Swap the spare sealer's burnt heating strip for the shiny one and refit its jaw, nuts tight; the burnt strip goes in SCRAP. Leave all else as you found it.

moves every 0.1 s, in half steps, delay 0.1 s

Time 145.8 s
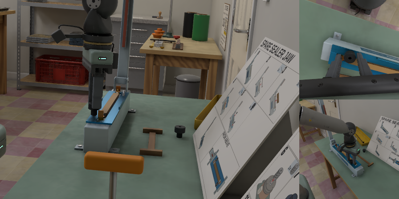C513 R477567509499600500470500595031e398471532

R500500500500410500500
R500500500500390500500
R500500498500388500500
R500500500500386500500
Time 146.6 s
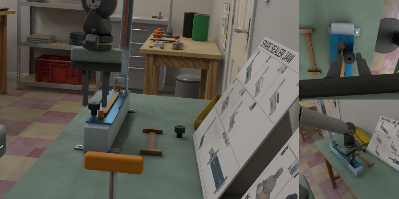C513 R477567509500600499401500483031e397471531

R500500500500386500500
R500500500500386502500
R500500500500388502500
R500500500500388500500
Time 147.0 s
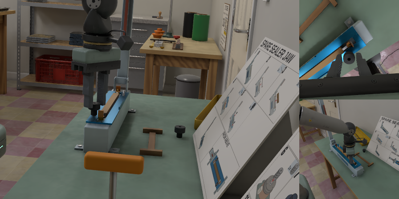C513 R477567509500600499448499414031e397471531

R500500500500386500500
R500500500500386502500
R500498500500386502500
R500498500500388500500
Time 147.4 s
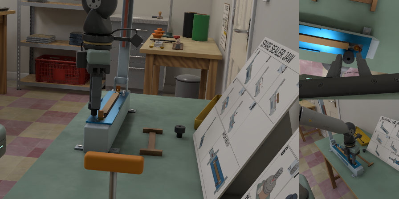C513 R477567509499600499541500409031e397471530

R500500500500388500500
R500500500500388500500
R500500498500388502500
R500500500500386502500
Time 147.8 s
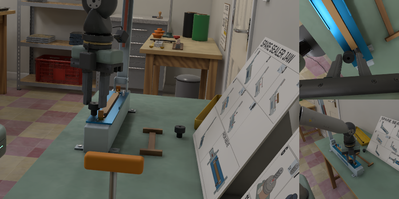C513 R477567509500600499596500471031e397471530

R500500500500394500469
R500500500500434500500
hold
hold
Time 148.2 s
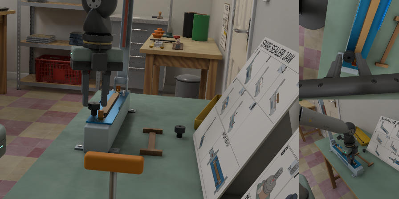C513 R477567509499600499595501531029e397471530

hold
hold
R500500500502508500500
R500500500500546498500
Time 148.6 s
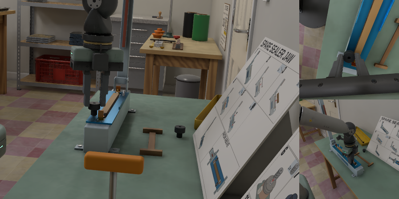C513 R477567509499600499596501529025e397471529

R500500500500590498500
R502500500500610498500
R502500500500612498500
R502500500500612498500
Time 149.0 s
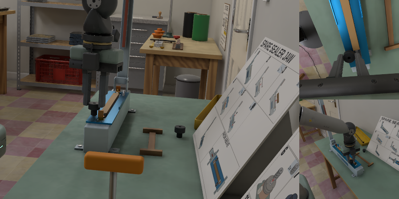C513 R476567509499600499590501456025e397471530

R502500500500612498500
R504500499500614498500
R504500499498614498500
R504500499498614498500
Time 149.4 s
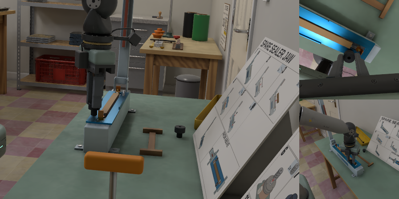C513 R476567509499600500525500403025e397471530

R504500499498612498500
R504500497497612496500
R504500497497614496500
R504500497498614498500
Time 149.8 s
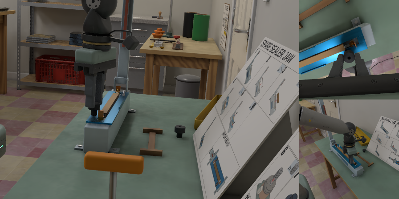C513 R476567509499600500443500418025e397471531

R504500497498614498500
R503500495498614498500
R503500495498612500500
R503500495498612500500
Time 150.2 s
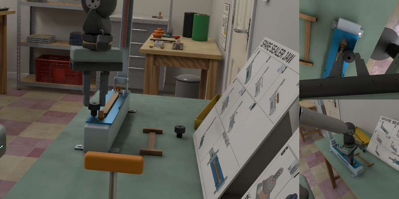C513 R476567509500600500401500489025e397471531

R501500496498614500500
R501500496498614500500
R501500496498614500500
R501500496498614500500
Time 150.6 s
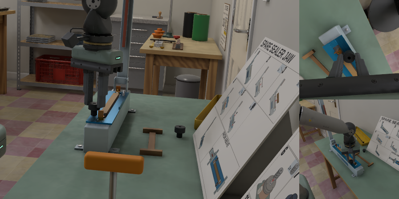C513 R477567509500600500427500568025e398471532

R499500496498604500500
R499500496498564500500
R499500496498524500500
hold
